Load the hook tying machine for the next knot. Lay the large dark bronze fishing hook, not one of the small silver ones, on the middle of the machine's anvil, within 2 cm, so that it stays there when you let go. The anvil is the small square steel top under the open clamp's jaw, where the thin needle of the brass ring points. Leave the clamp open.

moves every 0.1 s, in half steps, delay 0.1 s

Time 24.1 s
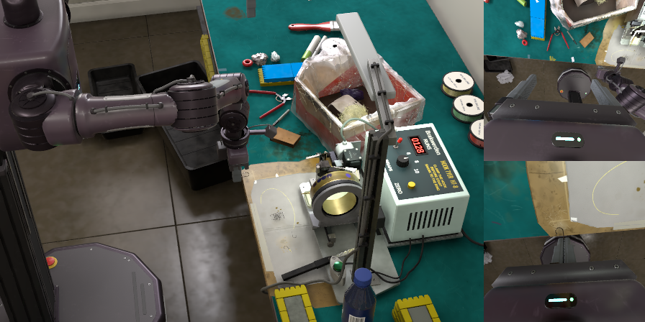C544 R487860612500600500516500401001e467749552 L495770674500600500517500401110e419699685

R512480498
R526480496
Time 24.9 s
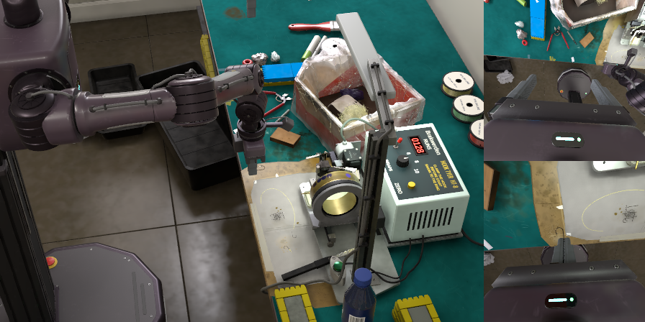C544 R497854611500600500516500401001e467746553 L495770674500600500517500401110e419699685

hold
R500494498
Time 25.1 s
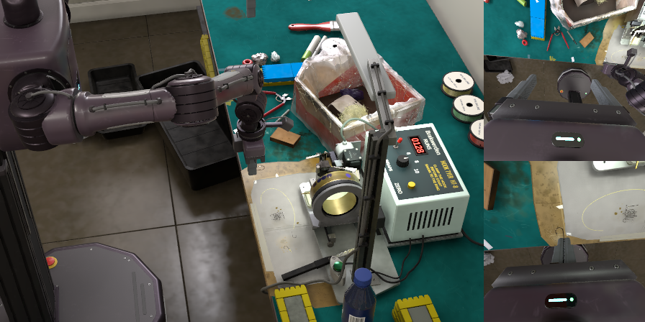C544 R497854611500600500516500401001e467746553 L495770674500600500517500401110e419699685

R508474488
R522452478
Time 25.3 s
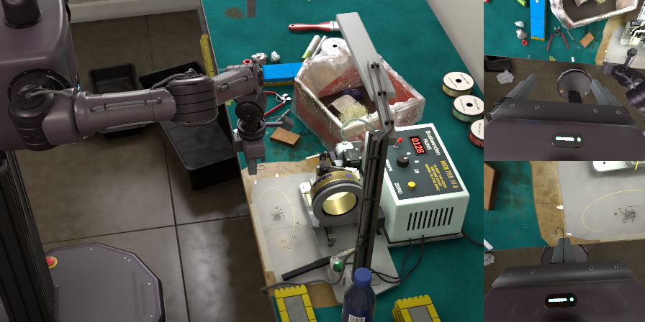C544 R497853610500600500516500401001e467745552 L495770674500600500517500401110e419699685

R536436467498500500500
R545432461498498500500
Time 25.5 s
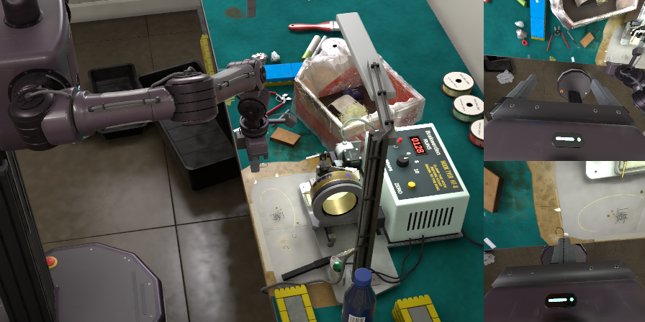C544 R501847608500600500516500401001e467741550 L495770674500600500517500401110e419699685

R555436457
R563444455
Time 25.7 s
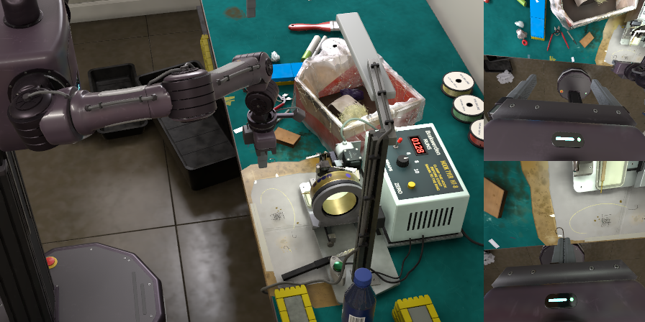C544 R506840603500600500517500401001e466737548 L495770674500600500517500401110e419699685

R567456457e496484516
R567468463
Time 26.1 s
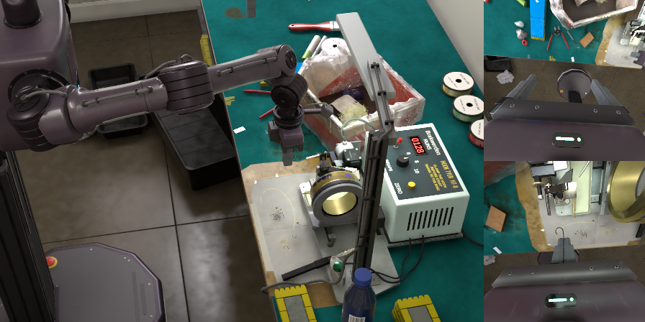C544 R522831595500600500517500401001e466736551 L495770674500600500517500401110e419699685

R544504489500500500500e505538548
R532508496
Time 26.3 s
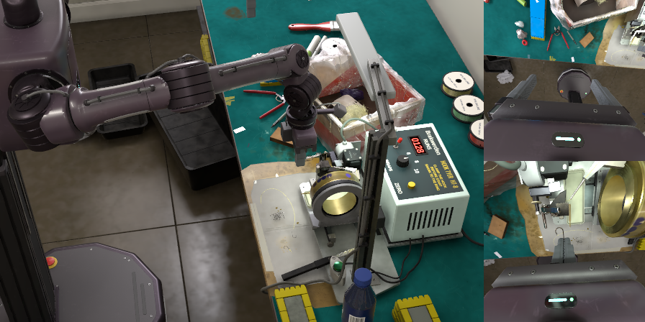C544 R528831593500600500517500402001e466740556 L495770674500600500517500401110e419699685

R516504500
hold
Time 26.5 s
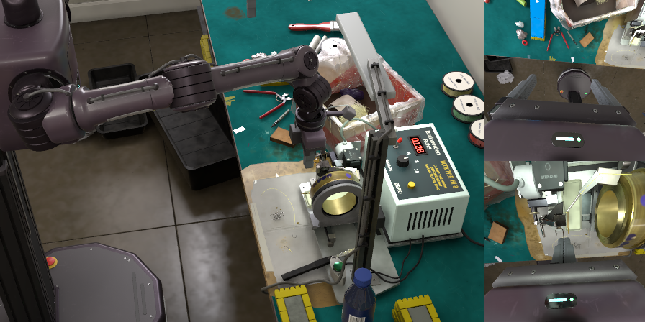C544 R532832593500600500517500401001e466741559 L495770674500600500517500401110e419699685

hold
hold
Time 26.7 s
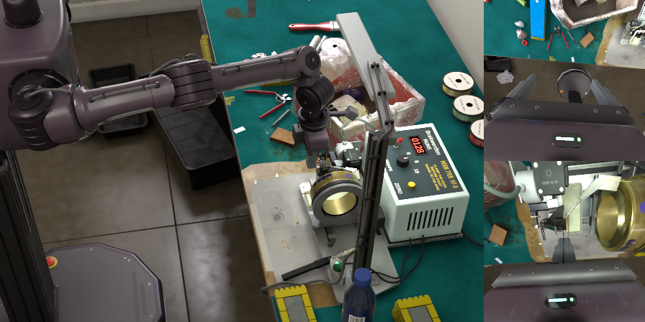C544 R532832593500600500517500402001e466741559 L495770674500600500517500401110e419699685

hold
hold
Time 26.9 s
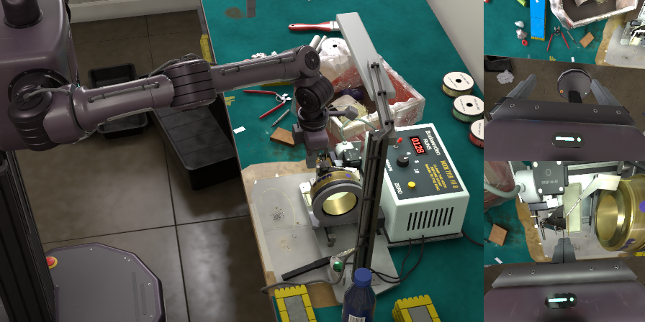C544 R532832593500600500517500402001e466741559 L495770674500600500517500401110e419699685

R502500496
R508502496
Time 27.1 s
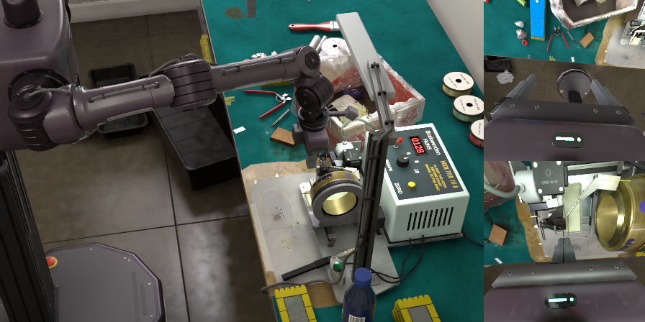C544 R532832593500600500517500402001e466742559 L495770674500600500517500401110e419699685

R508504498
R506506500
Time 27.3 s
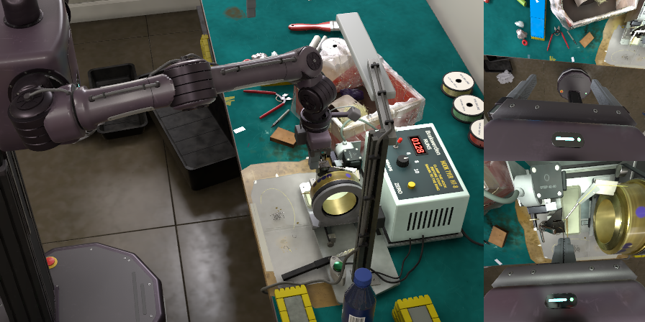C544 R534832593500600500517500402001e466743561 L495770674500600500517500401110e419699685

R502508498
R498508500
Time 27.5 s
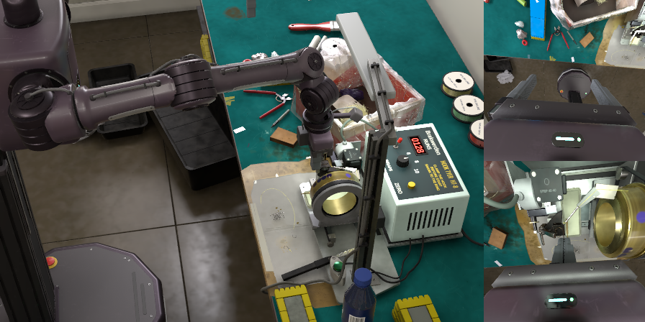C544 R535833593500600500517500402001e466745563 L495770674500600500517500401110e419699685

R496506498 L496498498
R494504496
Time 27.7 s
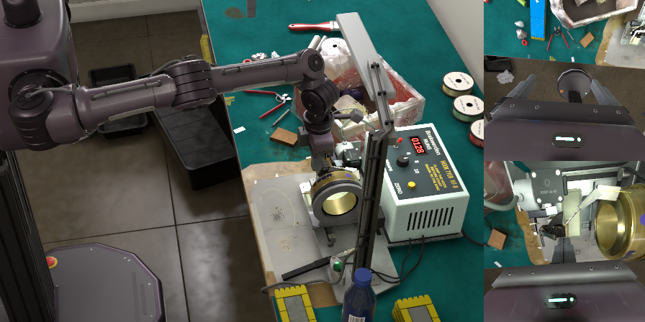C544 R535834593500600500517500402001e466745563 L495770674500600500517500401110e419699685

R494502496
hold
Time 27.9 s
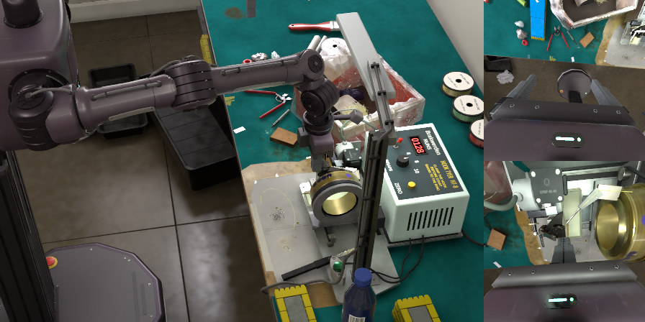C544 R535834593500600500517500402001e466745563 L495770674500600500517500401110e419699685

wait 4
R492500498
hold
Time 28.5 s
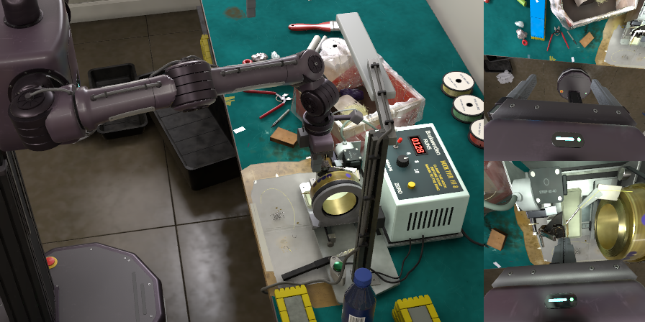C544 R535834593500600500517500402001e466745563 L495770674500600500517500401110e419699685

R494500496
hold
R496500496500500500513
hold
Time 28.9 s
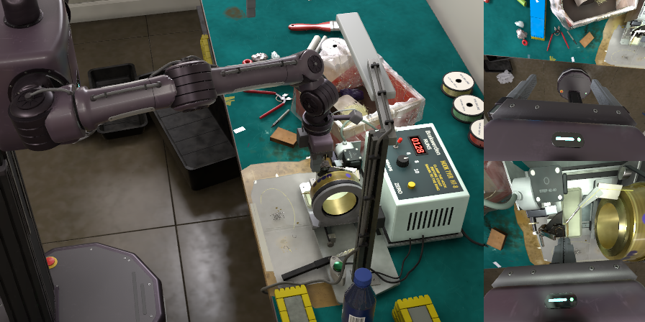C544 R535834593500600500517500402001e466745563 L495770674500600500517500401110e419699685

R494500498
hold
hold
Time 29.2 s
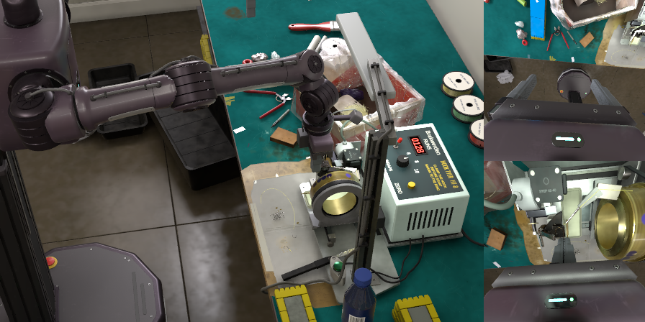C544 R535834593500600500517500402004e466745563 L495770674500600500517500401110e419699685

hold
hold
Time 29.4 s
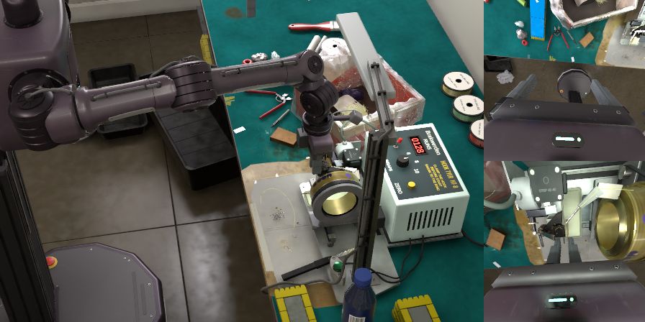C544 R535835593500600500517500402014e466745563 L495770674500600500517500401110e419699685

R494490498
R492480496
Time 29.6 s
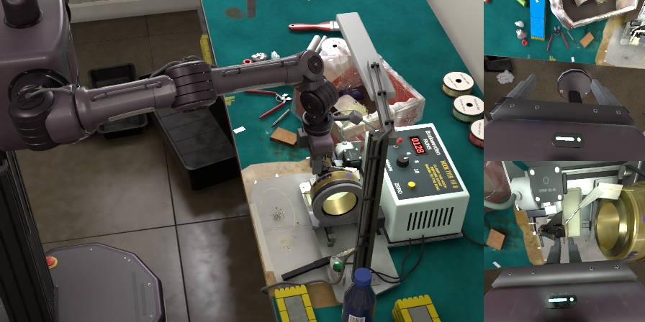C544 R534835593500600500517500402014e466745562 L495770674500600500517500401110e419699685

R492466496502502500500
R490454496502500500540
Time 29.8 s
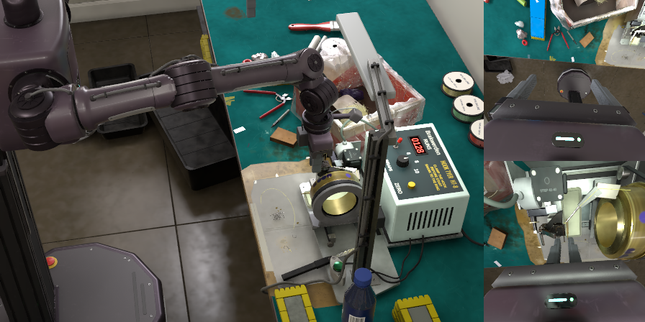C544 R534832593500600500517500402014e466742561 L495770674500600500517500401110e419699685

R488442494500500500540
R486436494500500500540
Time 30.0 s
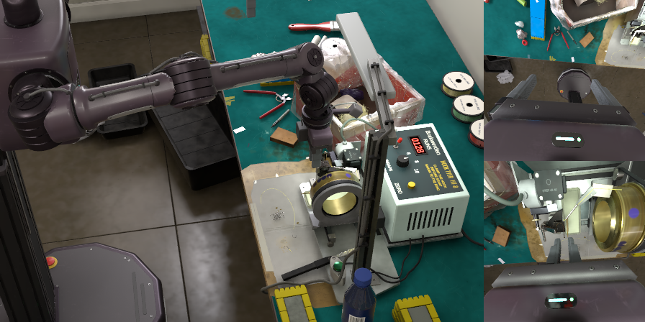C544 R534826593500600501517500401014e465738559 L495770674500600500517500401110e419699685

R486438494500500500540
R488446492500500500540
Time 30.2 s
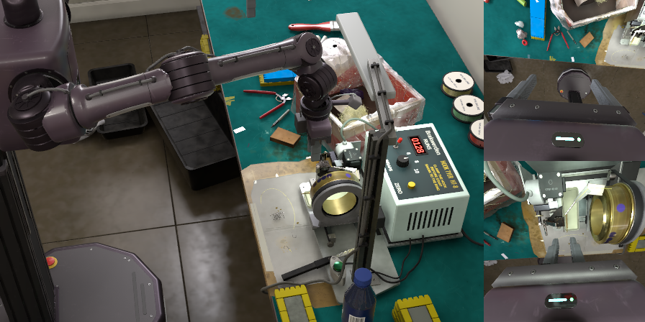C544 R533819592500600501517500401036e465734557 L495770674500600500517500401110e419699685

R490458494500500502526
R490474496
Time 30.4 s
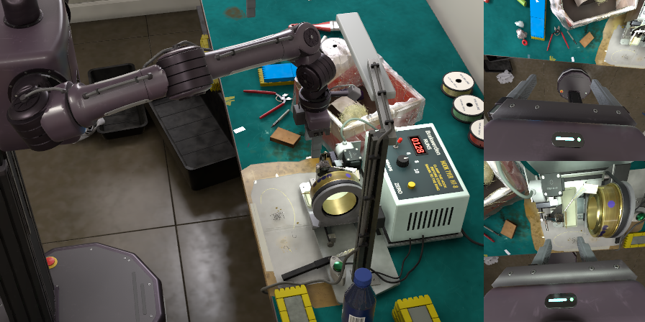C544 R532814592500600501517501401054e464731557 L495770674500600500517500401110e419699685

R492486498
R494496498
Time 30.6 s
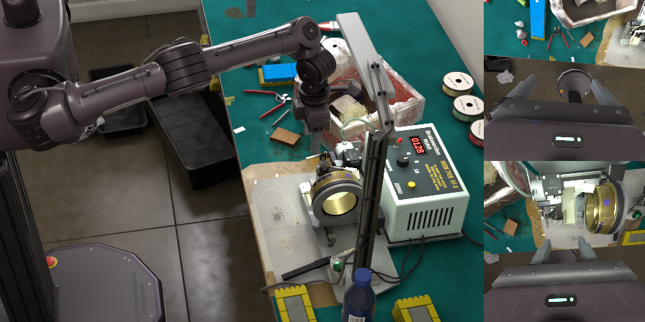C544 R531811591500600501517501401067e463730557 L495770674500600500517500401110e419699685

hold
hold
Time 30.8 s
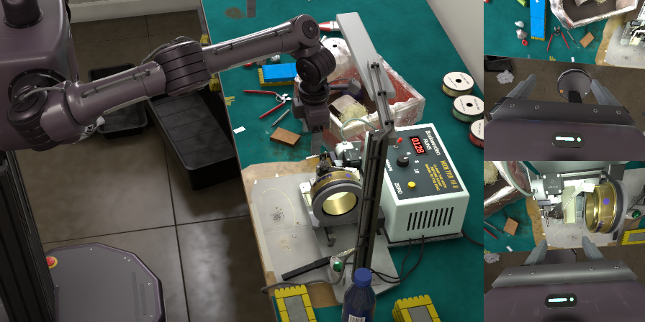C544 R531811591500600501517501401069e463730557 L495770674500600500517500401110e419699685

hold
hold
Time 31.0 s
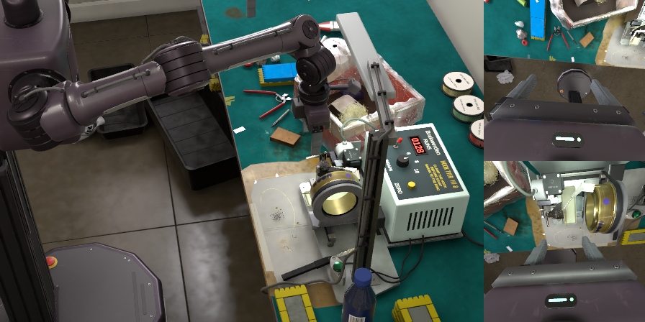C544 R531811591500600501517501401069e463730557 L495770674500600500517500401110e419699685

hold
hold
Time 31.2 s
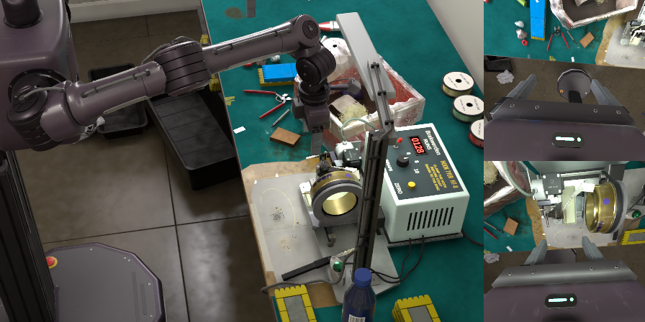C544 R531811591500600501517501401069e463730557 L495770674500600500517500401110e419699685

hold
hold
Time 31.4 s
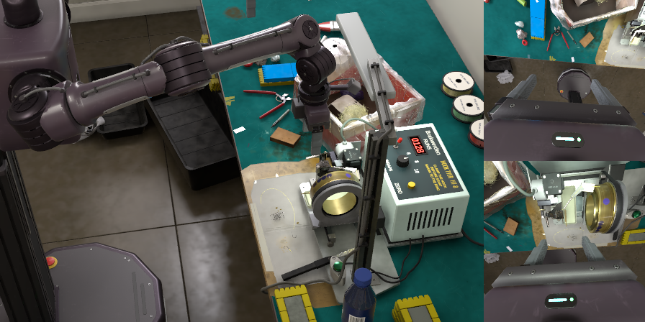C544 R531811591500600500517501401069e463730557 L495770674500600500517500401110e419699685

done
